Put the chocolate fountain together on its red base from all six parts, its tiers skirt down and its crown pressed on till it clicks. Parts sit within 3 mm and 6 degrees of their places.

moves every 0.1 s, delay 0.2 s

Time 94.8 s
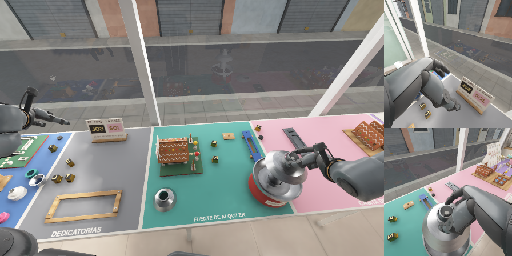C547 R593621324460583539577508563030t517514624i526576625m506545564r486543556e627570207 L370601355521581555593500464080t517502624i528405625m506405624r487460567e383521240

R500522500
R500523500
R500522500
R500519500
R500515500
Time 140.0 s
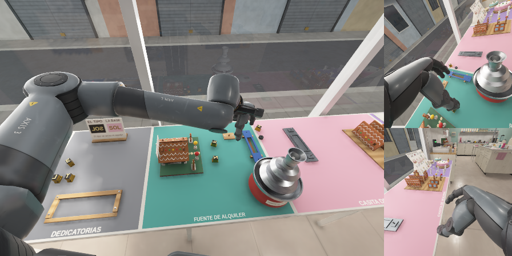C547 R662620285506581558600500490042t517507623i527586625m506544575r487540567e601588176 L547598342518598490443502418074t516499623i528408624m506408624r487460567e433548314

hold
hold
hold
hold
hold
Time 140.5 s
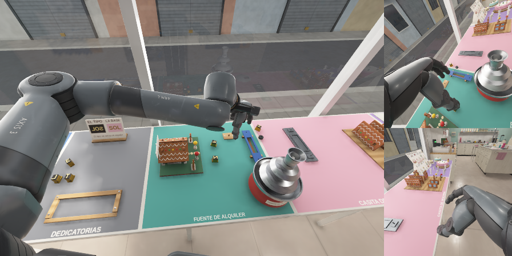C547 R662620285506581558600500490042t517507623i527586625m506544575r487540567e601588176 L545598343518598489443502418074t516499623i528408624m506408624r487460567e432548314

hold
L505501499t500502500i500498500m500497500
L510502497
L519503493e517501504
L528504490499500500500e526502505
L534505489499500499500e531503505
L536506488e534503504
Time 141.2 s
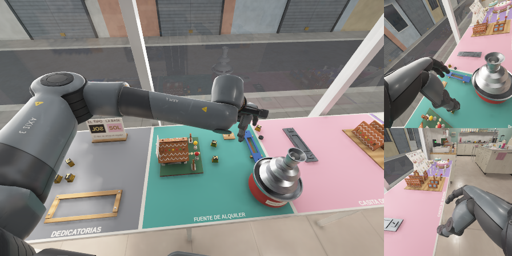C547 R662620285506581558600500490042t517507623i527586625m506544575r487540567e601588176 L551599341518598489443501418078t516501623i528406624m506406624r487460567e436549315

L537506488
L537506488499500499500
L537506487
L536505488
L534505488500500499500
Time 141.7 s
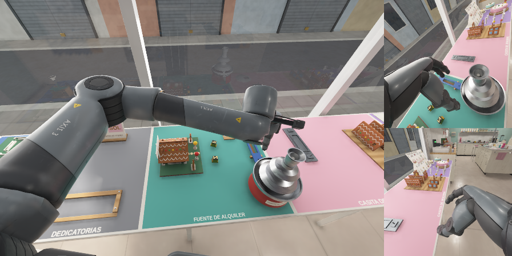C547 R662621285506581558600500490042t517507623i527586625m506544575r487540567e601588176 L571602335519597487443500418078t516501623i528406624m506406624r487460567e454551316

L531505489499500499500e530501493
L523503492
L513501496
L505501499
hold
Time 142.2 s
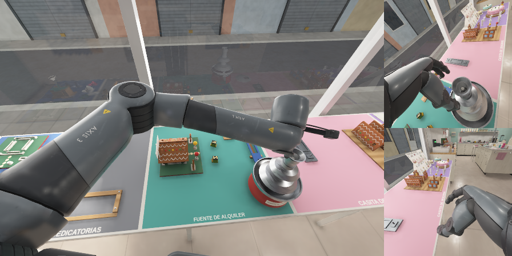C547 R662621285506581558600500490042t517507623i527586625m506544575r487540567e601588176 L587605330519597486443499418078t516501623i528406624m506406624r487460567e471553313

hold
hold
hold
L502502498t501499500i500502500m500501500
L503506496t501495501i500504501m500503501r500500499
L505512495t500498500i500501500m500502500r500501500
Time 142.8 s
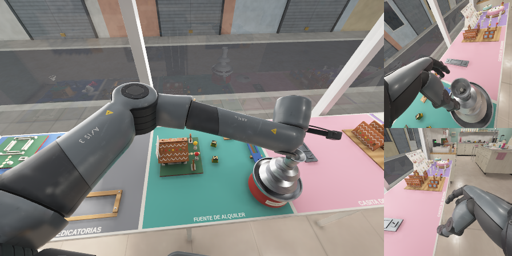C547 R662621285506581558600500490042t517507623i527586625m506544575r487540567e601588176 L588605330520597486443500418078t516501623i528406624m506406624r487460567e472554312

L506516495t500499500m500501500r500500501
L507517494i500499500r500500501
L505515495
L503511497
L501507499
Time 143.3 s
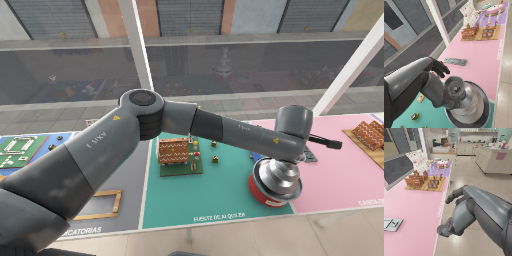C547 R662621285506581558600500490042t517507623i527586625m506544575r487540567e601588176 L591612327520597486443500418074t517498624i528408625m506408624r487460567e475557311

L501503500
L500501500
hold
hold
Lt500495500i500504500m500505500
hold
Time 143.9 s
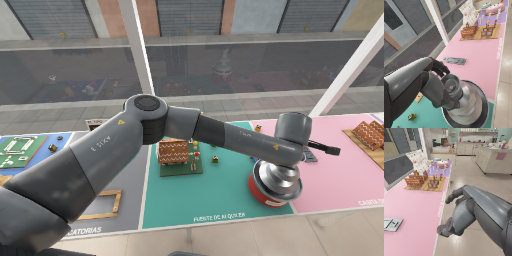C547 R662621285506581558600500490042t517507623i527586625m506544575r487540567e601588176 L592615326520597486443500418074t517498624i528408625m506408624r487460567e477559310

Li500504500m500505500
Lt500496500i500504500m500505500
Lt500496500i500504500m500505500
Lt500496500i500504500m500505500
Lt500496500i500504500m500505500
Lt500496500i500504500m500505500
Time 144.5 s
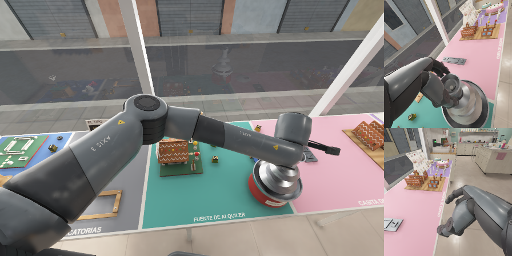C547 R662621285506581558600500490042t517507623i527586625m506544575r487540567e601588176 L592615326520597486443500418060t517492624i527414625m506416624r487460567e477559310

Lt500496500i500505500m500505500
Lt500496500i500505500m500505500
Lt500501500i500505500m500505500
Li500505500m500505500
L500500500i499505500m500505500
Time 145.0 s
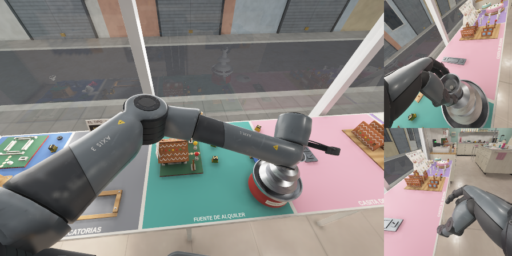C547 R662621285506581558600500490042t517507623i527586625m506544575r487540567e601588176 L592615326520597486443500418048t517487624i526421625m506424624r487460567e477559310

Li499505500m500505500
Li499506500m500505500
Li500503500m500505500
Lt500498500m500501500
Lt500492499i500503499m500501499r500500499
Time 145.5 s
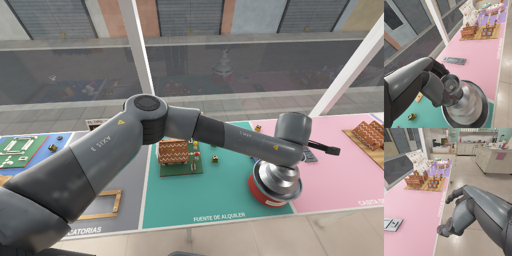C547 R662621285506581558600500490042t517507623i527586625m506544575r487540567e601588176 L592615326520597486443500418042t517489624i526429625m506432625r487460567e477559310

Lt501487499i500505499m500503499r500500497
Lt501485498i499508498m500506497
Lt501487499m500506498r500500497
Lt501486499i499510498m500508498r500500497
L500499500r500500497
L500498500m500507498r500500497
L500497500
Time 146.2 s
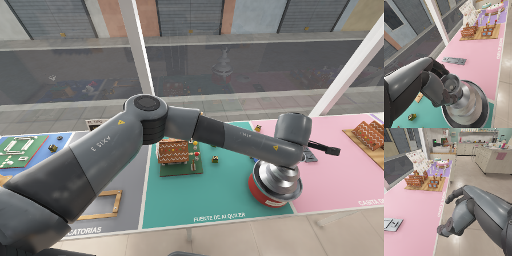C547 R662621285506581558600500490042t517507623i527586625m506544575r487540567e601588176 L592615326520597486443500418039t517486623i526429625m506432625r487460562e477559310

L500495500r500500497
L500494499
L499493499
Lr500499499
hold
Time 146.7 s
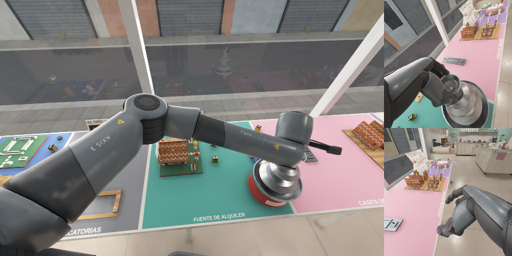C547 R662621285506581558600500490042t517507623i527586625m506544575r487540567e601588176 L592614326520597486443500418039t516486623i526429625m506432625r487460558e476559310

L499496500
Lr500499499
hold
hold
hold
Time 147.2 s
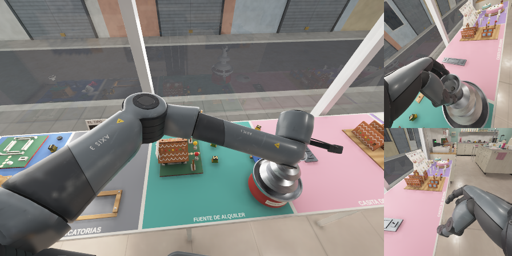C547 R662621285506581558600500490042t517507623i527586625m506544575r487540567e601588176 L592613326520597486443500418039t516486623i526429625m506432625r487458557e476558310

L499499500
L500500500
L500502500
L499503500
L499503500
L499501500
hold
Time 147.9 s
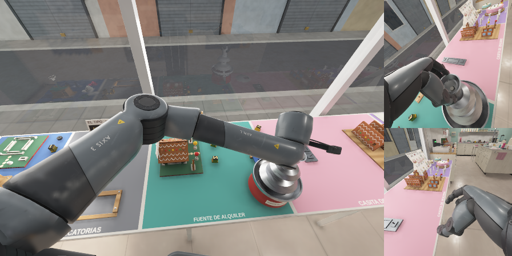C547 R662621285506581558600500490042t517507623i527586625m506544575r487540567e601588176 L592615326520597486443500418039t516486623i526429625m506432625r487458557e476559310

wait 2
L500501500t501493500i500505499m500504499
Lt500499500i500501500m500501500e501497500
Lt500501500i500499500m500499500
Lt500501500i500498500m500498500
Lt500501500i500497500m500497500
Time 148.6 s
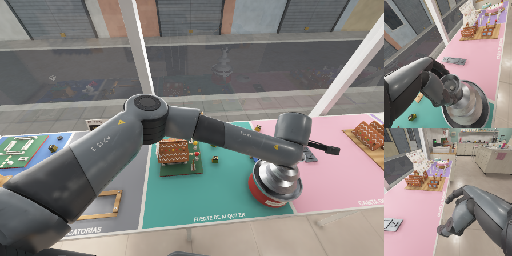C547 R662621285506581558600500490042t517507623i527586625m506544575r487540567e601588176 L592615327520597486443500418041t516488624i526429625m506432625r487458557e477559310

Lt500502500i500497500m500497500
Lt500508500i501490500m500488500r500501504
Lt501514500i501485500m500482500r500501505
Lt501515500i501485500m500482500r500501505
Lt500506500r500501506
Lt500498500
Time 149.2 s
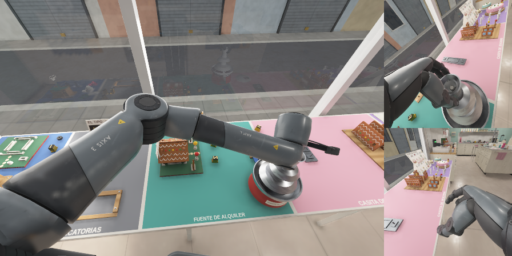C547 R662621285506581558600500490042t517507623i527586625m506544575r487540567e601588176 L592615327520597486443500418062t516496624i527417625m506419625r487459560e477559310

Lt500494500
hold
Lr500500501
L500498499
L500495500
L499489501
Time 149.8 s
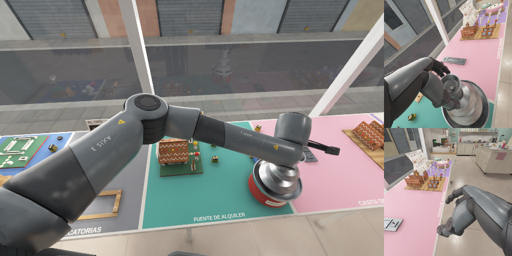C547 R662621285506581558600500490042t517507623i527586625m506544575r487540567e601588176 L592615327520597486443500418074t517499624i528408625m506408625r487460566e477559310

L497482502
L492479505
L486479509
L477482513
L467485517e469491510
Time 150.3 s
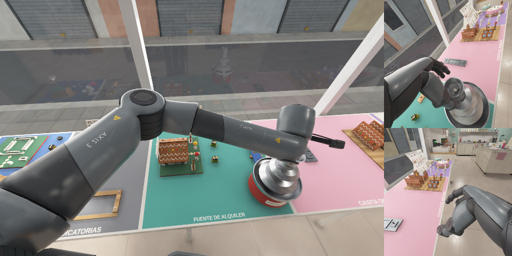C547 R662621285506581558600500490042t517507623i527586625m506544575r487540567e601588176 L590609328520597486443500418074t517499624i528408625m506408625r487460567e475556311

L460487518e462490510
L456489517e458492508
L454490516e456493505
L453491516
L455491515
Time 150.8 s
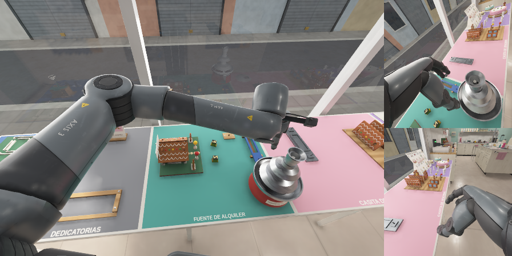C547 R662620285506581558600500490042t517507623i527586625m506544575r487540567e601588176 L573599336520597486443500418074t517499624i528408625m506408625r487460567e457550316

L457492514
L465493512
L476496508
L488497504
L496499502
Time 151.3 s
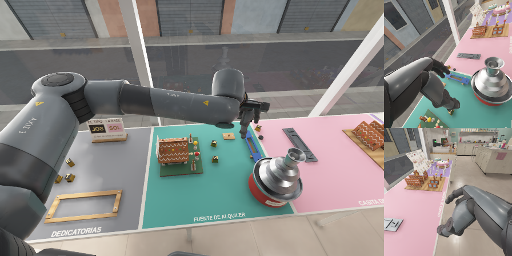C547 R662620285506581558600500490042t517507623i527586625m506544575r487540567e601588176 L550596343520597486443500418074t517499624i528408625m506408625r487460567e435549314

Le499497500
L500500500
hold
hold
hold
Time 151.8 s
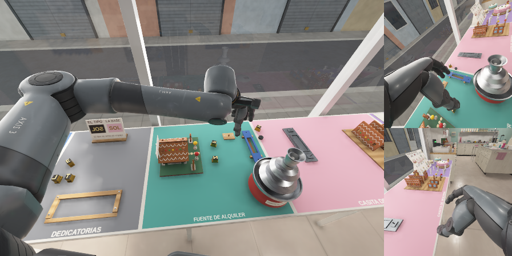C547 R662621285506581558600500490042t517507623i527586625m506544575r487540567e601588176 L546595344520597486443500418074t517499624i528408625m506408625r487460567e432548314

hold
hold
hold
hold
hold
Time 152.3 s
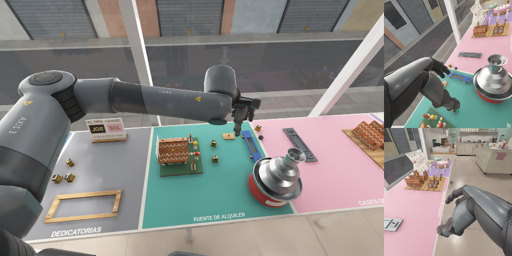C547 R662621285506581558600500490042t517507623i527586625m506544575r487540567e601588176 L546595344520597486443500418074t517499624i528408625m506408625r487460567e432548314

hold
hold
hold
hold
hold
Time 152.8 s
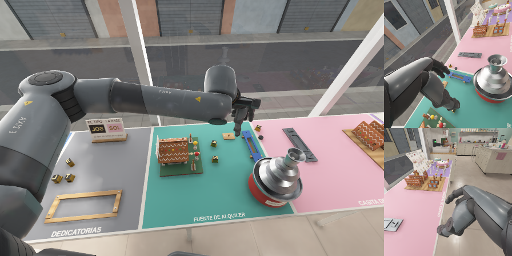C547 R662621285506581558600500490042t517507623i527586625m506544575r487540567e601588176 L546595344520597486443500418074t517499624i528408625m506408625r487460567e432548314

done
